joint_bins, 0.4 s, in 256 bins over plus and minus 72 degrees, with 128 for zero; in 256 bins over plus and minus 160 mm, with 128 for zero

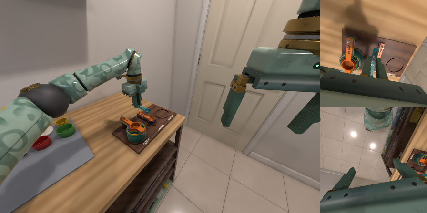R joints 145 39 -90 112 -95 127 -148, 384 -150 278, 0 0 -100, 0 100 0, 110. L joints 108 24 -80 63 -139 130 54, 635 194 125, -1 1 -100, 89 -46 -1, 14. Torso joints 221. Base. Camera 207 13 413, 82 13 -55, 15 -99 0

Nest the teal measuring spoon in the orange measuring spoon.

128 128 128 128 128 128 128 255 122 119 129 118 127 121 131 0 128 128 128 128
